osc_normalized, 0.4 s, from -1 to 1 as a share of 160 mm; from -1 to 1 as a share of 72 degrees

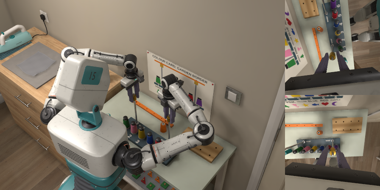R 431 -182 246, -1 0 -100, -32 -95 0, 34. L 462 62 246, 0 0 -100, -98 17 0, 34. Base. Camera -547 -761 1554, 57 43 -70, 56 -83 -6

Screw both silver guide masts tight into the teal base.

[0.000, 0.000, 0.000, 0.000, 0.000, 0.000, 1.00, 0.000, -0.001, 0.003, 0.001, 0.000, 0.005, 1.00, 0.000, 0.000, 0.000]
